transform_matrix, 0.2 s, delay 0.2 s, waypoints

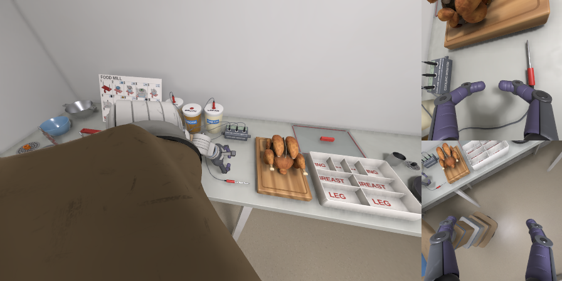R 285 -294 412, 36 39 -85, 48 -86 -18, 126, tips 0 -74 146, 0 74 147. L 298 447 72, 61 7 -79, -45 -79 -42, 21, tips 0 19 130, 0 -19 131. Base. Head 67 45. Camera 45 74 646, 28 66 -70, 92 -39 0
right matrix: 0.798 0.481 0.362 0.285 0.341 -0.857 0.386 -0.294 0.496 -0.184 -0.848 0.412; gripper: 0.126; thumb: 0.000 -0.074 0.146; index: 0.000 0.074 0.147
left matrix: 0.647 -0.451 0.615 0.298 -0.615 -0.785 0.072 0.447 0.450 -0.425 -0.786 0.072; gripper: 0.021; thumb: 0.000 0.019 0.130; index: 0.000 -0.019 0.131
base: 0.000 0.000 0.000
head: 1.172 0.780

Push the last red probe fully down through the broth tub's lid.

right matrix: 0.798 0.481 0.363 0.284 0.342 -0.857 0.385 -0.293 0.496 -0.183 -0.849 0.412
left matrix: 0.634 -0.473 0.611 0.270 -0.487 -0.859 -0.159 0.423 0.600 -0.197 -0.775 0.057; index: 0.000 -0.018 0.131
base: 0.000 0.000 -0.001
head: 1.170 0.779
